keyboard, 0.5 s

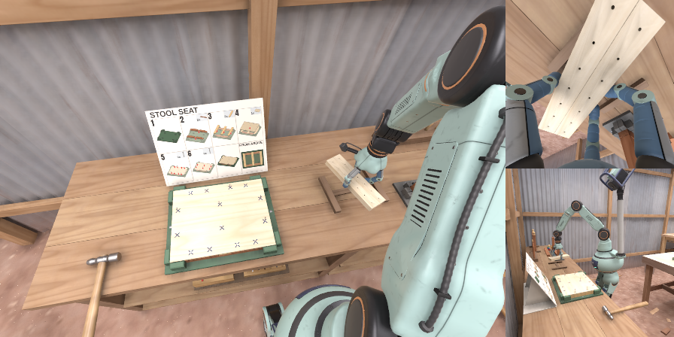R 373 657 429, 0 100 0, 87 0 49, 57, tips 0 -54 147, 19 20 143, -19 20 143. Base. Head -10 54. Camera 1552, 0 81 58, 100 0 0

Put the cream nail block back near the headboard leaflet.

> d10 w51 e27 x15
